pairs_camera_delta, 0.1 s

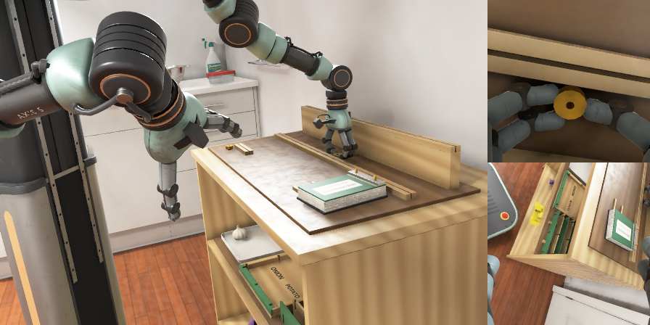R -60 8 638, 22 46 86, 51 -81 30, 126, tips 0 -75 146, 12 74 147, -12 74 147. L 279 -12 1303, 10 96 28, -44 -21 87, 15, tips 0 19 129, 12 -16 131, -12 -10 129. Base. Camera 390, -10 -96 -28

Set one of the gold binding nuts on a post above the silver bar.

R: position x=+0 y=+0 z=+0 rotation rx=+0.1 ry=+0.0 rz=+0.0 | L: grip=-14 thumb thumb_x=+0 thumb_y=-5 thumb_z=-2 index index_x=+0 index_y=+7 index_z=-3 middle middle_x=+0 middle_y=+1 middle_z=-1 | base forward=+0 left=+0 turn_left=+0.0
